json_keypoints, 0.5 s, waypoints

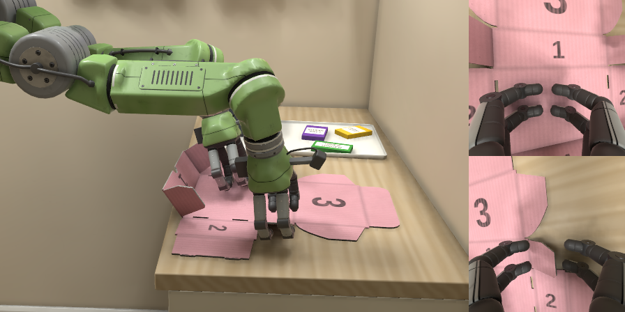R 665 -173 24, 22 22 -95, -10 -96 -25, 48, tips 18 -32 131, 18 32 130, -18 32 134, -18 -32 131. L 579 3 10, 33 -21 -92, -10 -98 19, 12, tips 18 14 131, 18 -14 130, -18 -13 130, -18 14 130. Base. Camera 642 -1130 481, -6 94 -34, 100 7 3
{"right": {"points": [638.6, -200.3, 137.8, 668.4, -140.5, 32.4, 661.9, -206.0, 15.4], "thumb": [18.4, -31.6, 130.8], "index": [18.4, 32.4, 130.4], "middle": [-18.4, 31.6, 133.6], "ring": [-18.4, -32.1, 130.7]}, "left": {"points": [539.8, 28.1, 121.1, 577.4, -12.4, 13.4, 580.6, 18.6, 7.5], "thumb": [18.4, 13.8, 131.0], "index": [18.4, -13.8, 130.4], "middle": [-18.4, -13.0, 130.4], "ring": [-18.4, 13.5, 130.5]}, "base": [0.0, 0.0, 0.000]}

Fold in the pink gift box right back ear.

{"right": {"points": [639.1, -173.3, 138.9, 663.2, -110.4, 33.9, 664.7, -176.2, 16.9], "thumb": [18.4, -31.8, 130.8], "index": [18.4, 32.7, 130.8], "middle": [-18.4, 32.0, 131.2], "ring": [-18.4, -32.3, 130.8]}, "left": {"points": [539.0, 29.2, 107.4, 576.8, -12.0, 0.1, 579.9, 18.6, -6.0], "thumb": [18.4, 14.2, 130.9], "index": [18.4, -13.9, 130.8], "middle": [-18.4, -29.7, 140.6], "ring": [-18.4, 14.1, 130.6]}, "base": [0.0, -0.1, 0.000]}
